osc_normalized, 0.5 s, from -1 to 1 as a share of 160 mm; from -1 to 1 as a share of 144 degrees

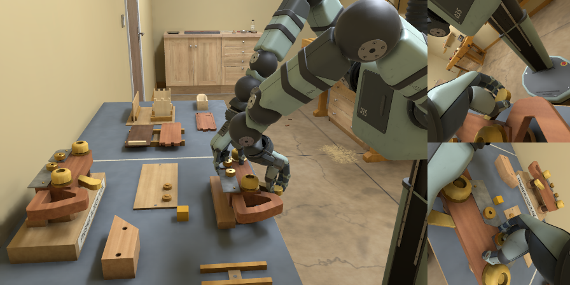R 469 -31 948, -22 -9 -97, 92 31 -24, 34, tips 12 8 104, 12 71 106, 6 37 62, -8 33 55. L 374 70 932, -3 -1 -100, 77 64 -3, 19, tips 12 -25 104, 20 -58 106, 3 -56 105, -10 -52 102. Base. Camera 599 818 1357, -10 -92 -37, -99 10 0

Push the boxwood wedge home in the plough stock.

[0.000, 0.000, 0.000, 0.000, 0.000, 0.000, 0.27, 0.000, 0.000, 0.000, 0.000, 0.000, 0.000, 0.000, 0.000, 0.000, 0.000, 0.000, 0.000, 0.025, -0.022, 0.000, 0.000, -0.001, -0.002, 0.90, 0.000, 0.000, 0.000, 0.000, 0.000, 0.000, 0.000, 0.000, 0.000, 0.001, 0.000, 0.007, 0.000, 0.000, 0.000]
